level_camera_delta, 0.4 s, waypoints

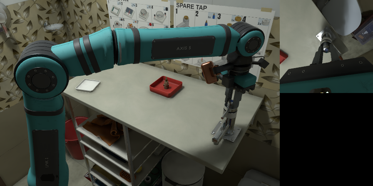R 278 490 631, 0 100 0, 42 0 -91, 23. Camera 629, -4 56 83, 100 7 0

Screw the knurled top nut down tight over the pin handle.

R500499499500445500513
